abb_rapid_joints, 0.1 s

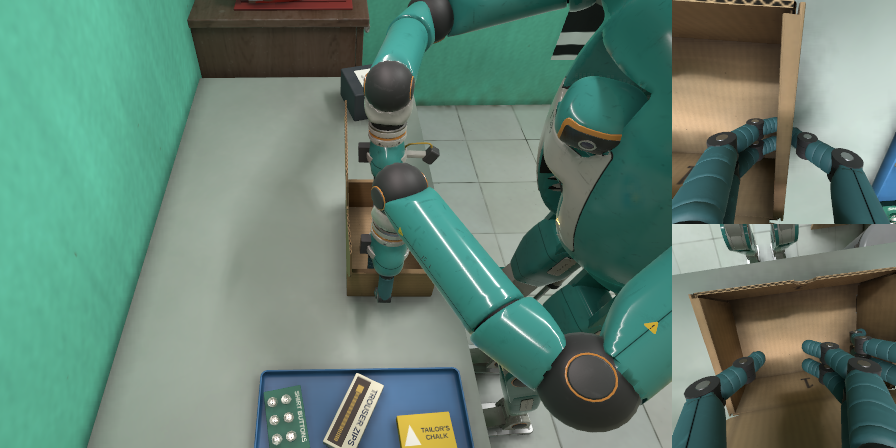R joints 72 27 -60 93 74 -94 -9, 415 6 880, -5 8 -100, 10 99 8, 40, tips 0 -29 146, 12 27 146, -12 27 147. L joints 56 43 -53 103 63 -94 -28, 432 143 828, 4 -2 -100, 1 100 -2, 3, tips 0 10 144, 12 -10 145, -12 -10 145. Torso joints 487. Base. Camera 514 585 1500, -1 -65 -76, -100 2 0
T_ROB_R: MoveAbsJ [71.9,26.9,-60.1,93.2,73.5,-94.2,-9.2], vmax, fine, tool0;
T_ROB_R: g_MoveTo 39.7;
T_ROB_R: Set_thumb [0.0,-29.3,145.8];
T_ROB_R: Set_index [11.5,27.5,146.3];
T_ROB_R: Set_middle [-11.5,27.5,146.6];
T_ROB_L: MoveAbsJ [55.8,43.1,-53.2,103.1,62.9,-93.6,-27.7], vmax, fine, tool0;
T_ROB_L: g_MoveTo 3.0;
T_ROB_L: Set_thumb [0.0,9.9,143.8];
T_ROB_L: Set_index [11.5,-10.0,145.0];
T_ROB_L: Set_middle [-11.5,-10.4,145.0];
Set_torso [486.6];
Set_base [0.0,0.0,0.0];

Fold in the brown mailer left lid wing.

T_ROB_R: MoveAbsJ [71.6,23.8,-64.8,87.7,68.5,-91.6,-14.9], vmax, fine, tool0;
T_ROB_R: g_MoveTo 39.9;
T_ROB_R: Set_thumb [0.0,-29.5,145.8];
T_ROB_R: Set_index [11.5,27.7,146.5];
T_ROB_R: Set_middle [-11.5,27.8,146.6];
T_ROB_L: g_MoveTo 0.0;
T_ROB_L: Set_thumb [0.0,-16.0,128.9];
T_ROB_L: Set_index [11.5,11.9,133.6];
T_ROB_L: Set_middle [-11.5,11.1,134.0];
